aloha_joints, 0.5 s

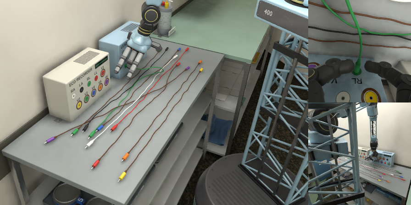R joints 59 62 4 107 -32 -5 -67, 463 -526 60, 24 -15 -96, 74 67 8, 18, tips 0 -22 158, 30 125 157, 0 19 160, -30 124 157. Torso joints 756. Base. Camera 1052 678 790, -42 -70 -57, -87 49 4
[1.025, 1.088, 0.077, 1.871, -0.553, -0.093, -1.161, 0.12, 0.000, -0.022, 0.158, 0.030, 0.125, 0.157, 0.000, 0.019, 0.160, -0.030, 0.124, 0.157, 0.756, 0.000, 0.000, 0.000]

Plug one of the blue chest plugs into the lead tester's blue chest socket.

[1.036, 1.025, -0.026, 1.998, -0.389, -0.145, -1.009, 0.10, 0.000, -0.021, 0.158, 0.030, 0.125, 0.156, 0.000, 0.019, 0.160, -0.030, 0.125, 0.157, 0.756, 0.000, 0.000, 0.000]
